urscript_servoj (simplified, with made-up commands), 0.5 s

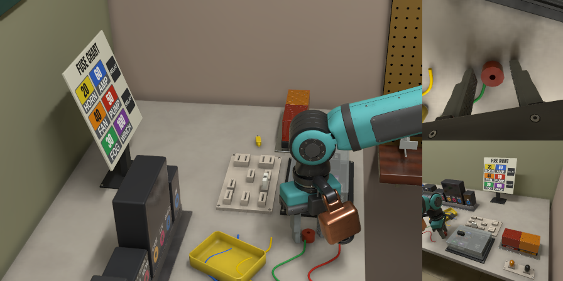R joints -11 -13 122 0 72 -113, 496 83 16, 0 0 -100, -83 -56 0, 43. Base. Camera 334 1137 864, 28 -81 -51, -95 -30 -4
servoj([-0.1878, -0.2332, 2.1222, 0.0004, 1.2518, -1.9740])
rq_move(156)
set_base([0.000, 0.000, 0.0000])

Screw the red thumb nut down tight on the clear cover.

servoj([-0.1883, -0.2320, 2.1219, 0.0005, 1.2519, -1.9740])
rq_move(255)
set_base([0.000, 0.000, 0.0001])
